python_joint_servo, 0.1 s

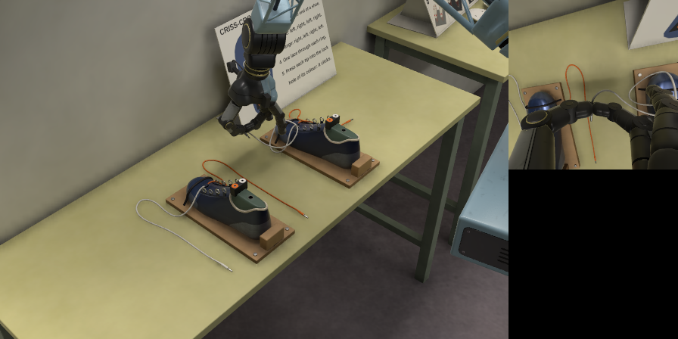R joints 9 58 -8 94 33 22 73, 790 -162 110, 19 5 -98, -42 -90 -12, 0, tips 0 -13 158, 30 99 174, 0 7 161, -30 99 174. Torso joints 693. Base. Camera 60 969 1087, 41 -66 -63, -86 -52 -2
arm.servo_j([0.155, 1.006, -0.136, 1.646, 0.581, 0.377, 1.267])
arm.gripper.move(0.000)
arm.move_thumb(0.000, -0.013, 0.158)
arm.move_index(0.030, 0.099, 0.174)
arm.move_middle(0.000, 0.007, 0.161)
arm.move_ring(-0.030, 0.099, 0.174)
torso.move(0.693)
base.move(0.000, 0.000, 0.000)

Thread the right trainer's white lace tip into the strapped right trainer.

arm.servo_j([0.312, 1.013, -0.010, 1.631, 0.501, 0.391, 1.009])
arm.move_thumb(0.000, 0.001, 0.149)
arm.move_index(0.030, 0.100, 0.173)
arm.move_middle(0.000, -0.016, 0.145)
arm.move_ring(-0.030, 0.101, 0.174)
